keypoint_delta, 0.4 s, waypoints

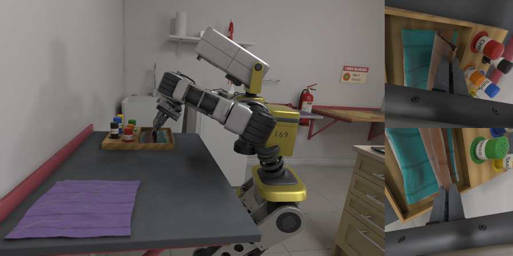R -176 266 1220, -50 85 -16, -84 -52 -13, 3. L -147 265 1024, -52 85 -8, -84 -52 -13, 3. Base. Camera 363, 2 25 97, 100 -6 0

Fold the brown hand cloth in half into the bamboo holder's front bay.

R521517504497498498490492497 L522517503490492499497498500 B500500500
